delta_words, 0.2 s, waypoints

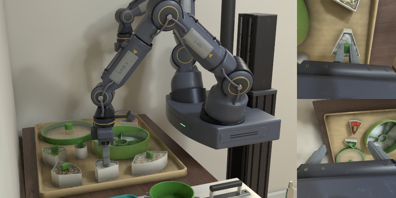R -102 317 1583, 0 100 0, 33 0 -94, 110. L -143 526 1111, 0 100 0, 15 0 -99, 12. Base. Camera 595, 0 28 96, 100 1 0

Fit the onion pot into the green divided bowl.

R right 0 L up 8 away 5 ccw 2 close 3 B500500500
